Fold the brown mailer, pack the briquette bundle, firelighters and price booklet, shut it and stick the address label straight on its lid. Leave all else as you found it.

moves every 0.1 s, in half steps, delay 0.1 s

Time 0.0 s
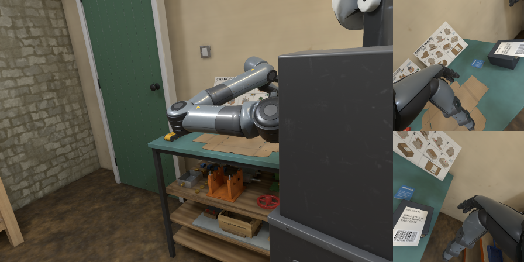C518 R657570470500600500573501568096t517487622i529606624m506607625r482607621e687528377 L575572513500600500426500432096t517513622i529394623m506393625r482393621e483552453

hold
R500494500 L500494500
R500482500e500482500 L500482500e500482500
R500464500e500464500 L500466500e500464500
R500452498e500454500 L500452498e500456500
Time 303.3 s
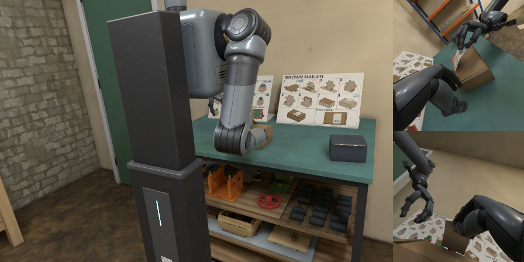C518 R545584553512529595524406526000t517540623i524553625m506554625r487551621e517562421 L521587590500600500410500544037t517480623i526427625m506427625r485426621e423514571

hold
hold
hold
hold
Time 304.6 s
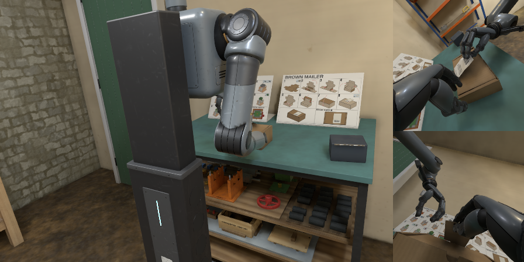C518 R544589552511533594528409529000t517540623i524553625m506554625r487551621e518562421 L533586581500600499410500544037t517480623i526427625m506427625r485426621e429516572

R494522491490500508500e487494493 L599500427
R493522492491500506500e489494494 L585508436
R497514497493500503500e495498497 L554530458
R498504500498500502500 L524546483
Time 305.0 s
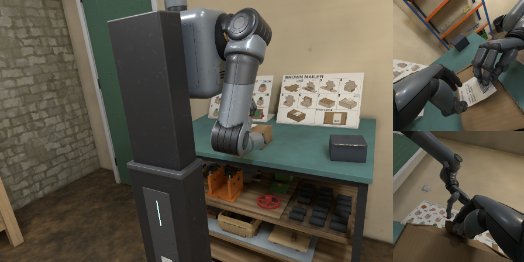C518 R543593550509540591533412535000t517540623i524553625m506554625r487551621e515561420 L554588566500600499410500544037t517480623i526427625m506427625r485426621e445521572

L507534497
hold
L498500500
hold
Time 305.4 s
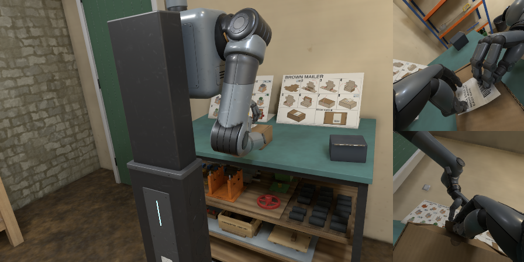C518 R543593551509541591533413536000t517540623i524553625m506554625r487551621e515561420 L555593566500600499410500544037t517480623i526427625m506427625r485426621e449524571

hold
hold
R502500500 L500500502
L500498502
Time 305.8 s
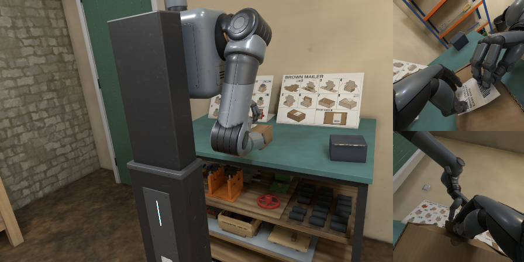C518 R543593550509541591533413536000t517540623i524553625m506554625r487551621e515561420 L555593565500600499410500544037t517480623i526427625m506427625r485426621e449524571

hold
hold
hold
L498506500
L497516497
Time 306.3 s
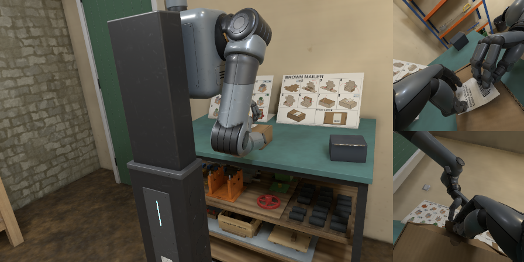C518 R543593550509541591533413536000t517540623i524553625m506554625r487551621e515561420 L555593566500600499410500544037t517480623i526427625m506427625r485426621e449524571

L497522495
L499522496
L500522498
L498526500
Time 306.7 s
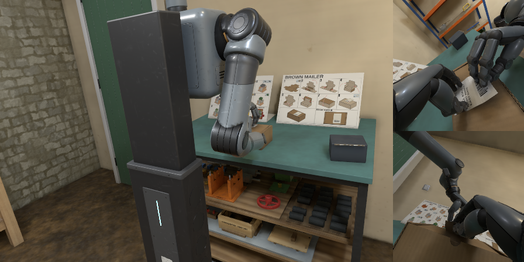C518 R543593550509541591533413536000t516540623i524553625m506554625r487551621e515561420 L555596565501600500410501544036t517480623i526427625m506428624r485426621e449526570

R502502500 L496528499500502502500
Rt500507498i500495498m500497499 L496530501m500497501
Lm500496501
hold
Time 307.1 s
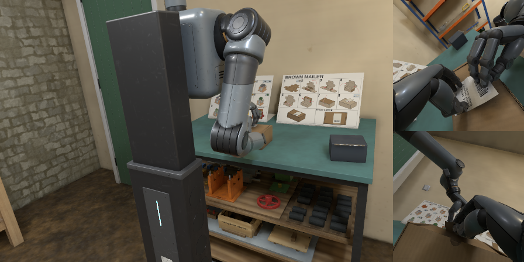C518 R543593550509540591533413535000t516540623i524552625m506554626r487551621e515561420 L555596565501600500410501545037t517481623i526427624m506429624r485426621e450526570

Lt499498501
Lm500495502
Lm500497501
R502500500t501504499i500498499m500499499 Lt500495500i500502500m500500501
R502496500t500501500i500501500m500499500 L496532501
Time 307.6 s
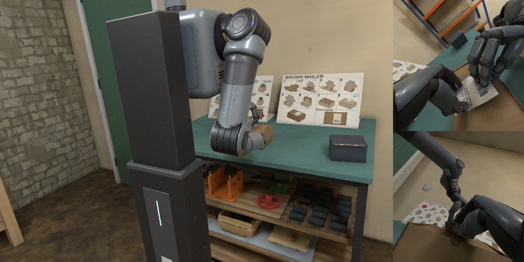C518 R543593550509540591533413535000t516540624i524552625m506554626r487551621e515561420 L555596565500600500410500544037t517480624i526427624m506428624r485426621e450526570

Rt500499500m500501500r500501500 Lt500496499
Rt500498500i500502500m500502500r500502500 Lt500497499i500501500m500499500
Rt500498500i500503500m500503500r500503500 L494530501
Rt500498499i500503500m500504500r500504500 Lm500498501
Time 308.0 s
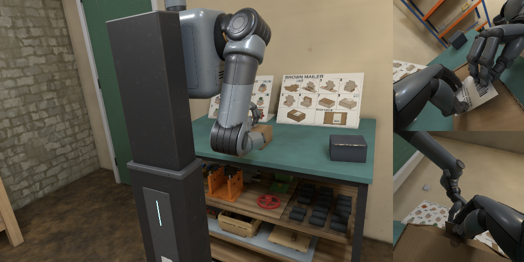C518 R543593550509540591533413535000t516537624i524553624m506555626r487551621e515561420 L556596565501600500411500545037t517482623i526428624m506429624r485426621e450526570

Rt501492499i501509500m500509499r499510500 Lt500495500m500499501
R502500500t501489499i501510500m500509499 Lt500493500i500502500
R500500498t502489499r499508500
R497500495r500506500
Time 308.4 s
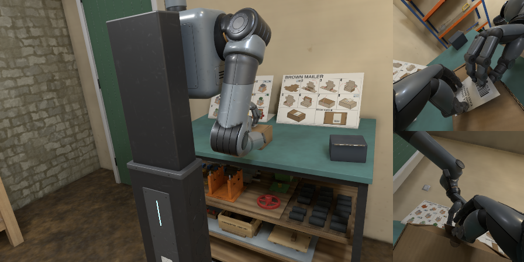C518 R543593550509540591533413535017t515529624i525561624m506563625r486560621e515561420 L556596565501600500410501545037t517481623i526428624m506429624r485426621e450526570

R495500493t503497499 Lt500494499
R496500491 Li500501500
R496500491t504500500 Lt500495500
R494500491t504501500
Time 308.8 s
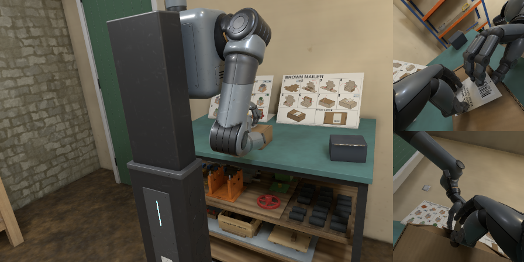C518 R543593550509540591533412535026t515523623i525565624m506566625r486566621e515560419 L556596565501600500411501545037t517482623i526428624m506429624r485426621e450526570

Rt504502500
R493500492t504502500
Rt504502500
Rt504502500 L493530503
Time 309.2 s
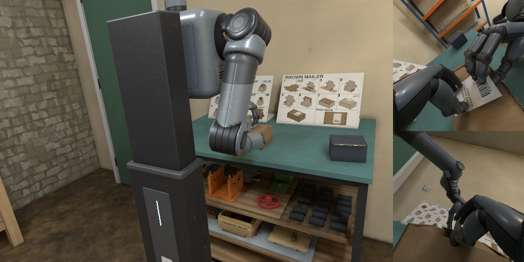C518 R542593549510540591533412535024t516525623i525565624m506566625r486566621e514560419 L556596565500600500411500545037t517482624i526428624m506429624r485426621e450526570

Rt504502500 Lt500496500m500498501
Rt501502500
Rt498502500 Li500500501
Lt500497500
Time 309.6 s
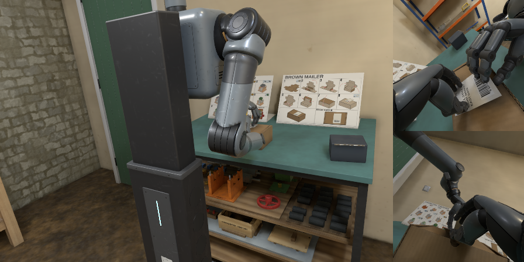C518 R541592548509540591533412535022t520527623i525565624m506566625r486566621e514560418 L555596565501600500411500545036t517481624i526428624m506429624r485426621e450526570

hold
R505504505t499500500 Lt500498500
R507506508 Li500499500
hold
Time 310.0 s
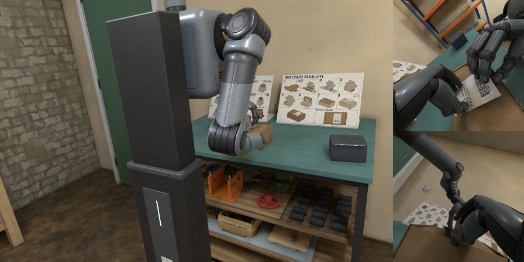C518 R541593548509540591533413535021t517528623i525565624m506566625r486566621e514560418 L555596565501600500411501545036t517481624i526428625m506429624r485426621e450526570

hold
hold
R498502498
R496502491
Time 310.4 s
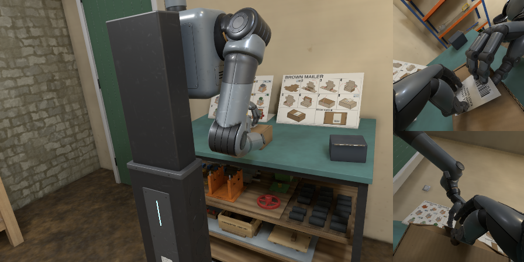C518 R542593549509540591533413535021t517528623i525565624m506566625r486566621e514560418 L555596565501600500411501545037t517481624i526428625m506429624r485426621e450526570

R496500483
R500496471
R514490454498498500500e488478461
R529488441497494497500e494474450 L496532501
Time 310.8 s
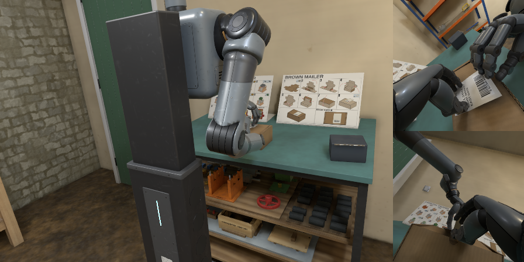C518 R541592544509540591533413535021t517528623i525565624m506566625r486566621e512558415 L555596565501600500411501545037t517481624i526428625m506429624r485426621e450526570

R558488441489488494500e546484436
R586490451484482488500e596492433
R609490460479476485500e625490443
R618492466477474483500 Lt500497500
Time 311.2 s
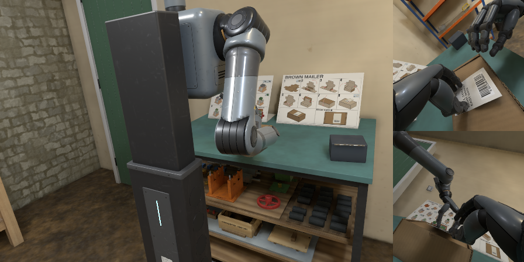C518 R551590531504547588525414544021t517528623i525565624m506566625r486566621e521554402 L555596565501600500410501545037t517481624i526428624m506429624r485426621e450526570

R620490466475472482500 L493532503
R622490467475472482500
R622492467475472482500e648430487
R613494471477474485500e623432500
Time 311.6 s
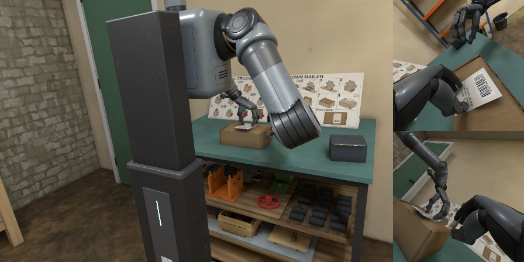C518 R576588522493562578503422562021t517528623i525565624m506566625r486566621e555546393 L555596565501600500411501545037t517481624i526428624m506429624r485426621e450526570

R573496483484484490500e571456503
Re522484501
hold
hold
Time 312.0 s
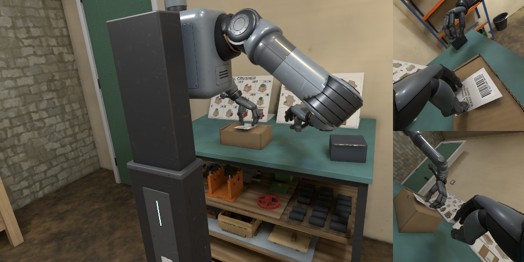C518 R591587517489571570489429570021t517528623i525565624m506566625r486566621e571536393 L556596565501600500411501545037t517481624i526428624m506429624r485426621e450526570

hold
hold
hold
hold
R502504502500500500500
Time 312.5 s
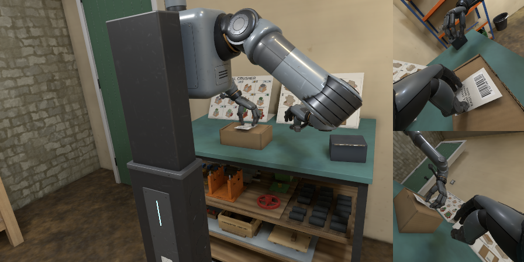C518 R591587517489571570489429570021t517528623i525565624m506566625r486566621e571536393 L555596565501600500411501545037t517481624i526428624m506429624r485426621e450526570

hold
hold
hold
L496520501
L496504501
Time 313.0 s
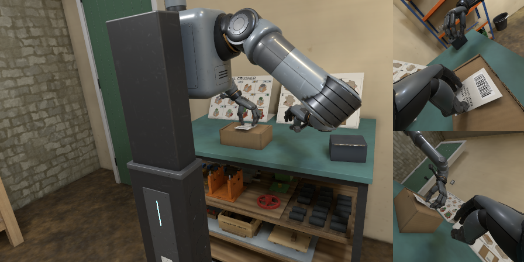C518 R591587517489571570489429570021t517528623i525565624m506566625r486566621e571537393 L555596565501600500411501545037t517481624i526428624m506429624r485426621e450526570

R503502505 L496498501
L496502501i500501500
L493506494t499501500i500499500m500499500
L487506483i500499500
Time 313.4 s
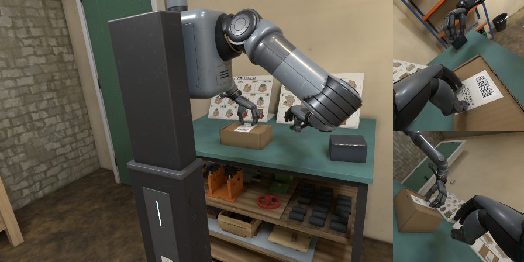C518 R592588517489571570489429570021t517528623i525565624m506566625r486566621e571537393 L555596565500600500411500545035t517478624i526427625m506427624r485426621e449526570

L481506475
L479508475t500501500
L479508473i500501500m500499501
L478508471
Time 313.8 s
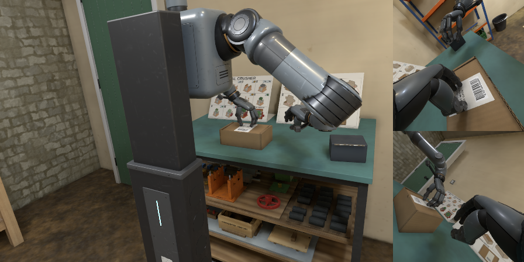C518 R591588517489571570489429570021t517528623i525565624m506566625r486566621e571537393 L552596561501600500411501545036t516479624i526426625m506427624r485426621e446526570

L477508473
L477508473
L477508473
L477510473t501500500
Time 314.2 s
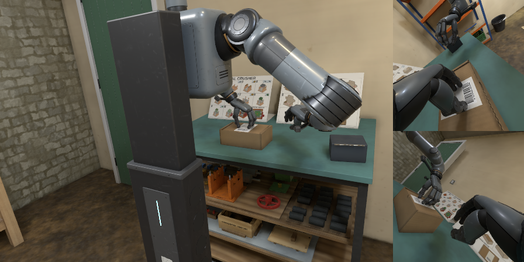C518 R591588517489571570489429570021t517528623i525565624m506566625r486566621e571537393 L548596555501600500411501545036t516480624i526427625m506427624r485426621e441527569

L479508473m500498501
L478508471
L482508478i500499500
hold
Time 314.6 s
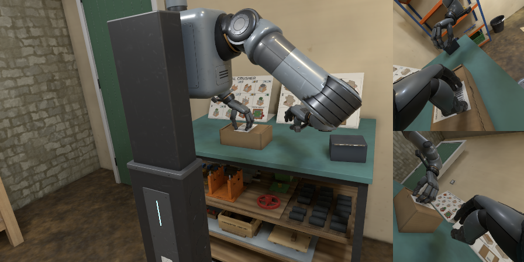C518 R591588517489571570489429570021t517528623i525565624m506566625r486566621e571537393 L544597550501600500411501545036t517480624i526427625m506427624r485426621e437528568

L495508495500500502500
hold
hold
Rt500493500i501507500m500506500r499506500 L496488499t500507500i501494500m500492501r499494500
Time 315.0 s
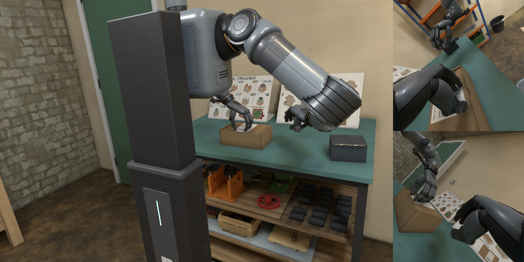C518 R591588517489571570489429570021t517528623i525565624m506566625r486566621e571537393 L543597549501600500410501544037t517480624i526427625m506427624r485426621e436529568

Rt500488500i501512500m500512500r499511500 L496470499t499514500i501487500m500486501r499489500
Rt500484500i502516500m500516500r499511501 L497460505500498500500t500517500i502484500m500482500r499486500
Rt500482500i502517500m500517500r499513501 L492464510t500517500i502483500m500484499r499484500
Rt500482500i502518500m500517500r499516501 L481470521500496502500t500512500r499487500
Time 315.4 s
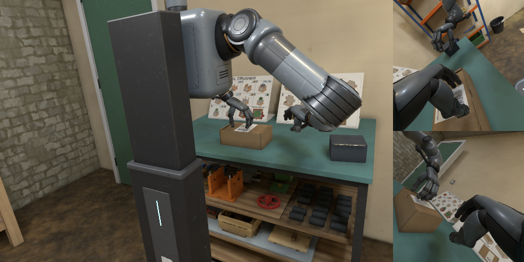C518 R591588517489571570489429570042t517518623i526576625m506577625r485575621e571537393 L542592549500600500410501544061t517491624i527415625m506414625r484416621e435526569

Rt500485500i501514500m500515500r499516500 L472478533500492502500
Ri501509500r499513499 L466486542500490500500
L461494549500490500500
Ri500501500 L459494550500488500500
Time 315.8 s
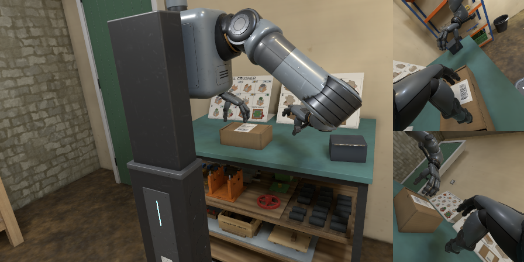C518 R591588517489571570489429570081t517498623i528595625m506596625r483594622e571537393 L537587555500600500408500539083t517503624i528404625m506404624r483404621e429522570

L457494550500488500500
L459494550500488500500
L459494550500488500500
L458496552500488500500
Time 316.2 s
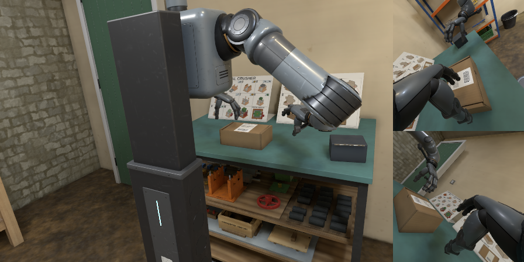C518 R591588517489571570489429570083t517497623i528596625m506597625r483597621e571537393 L528585566500600500405500531083t517504624i528404625m506404624r483404621e420517569

L458494552500488500500
L458494552500488502500
L457494550500490502500
L459494550500490500500
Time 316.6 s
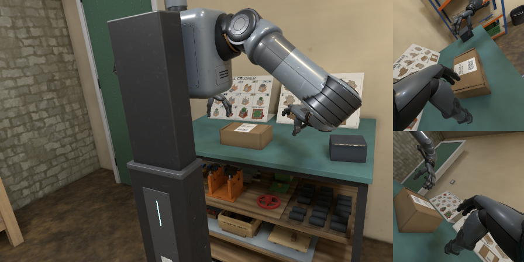C518 R591588517489571570489429570083t517497623i528596625m506597625r483597621e571537393 L519584578500600500403500522083t517504624i528404625m506404624r483404621e412512567

L459494550500488500500e475472493
L459494550500488500500e479474493
L461494549500490500500e483478494
L475496529500494500500
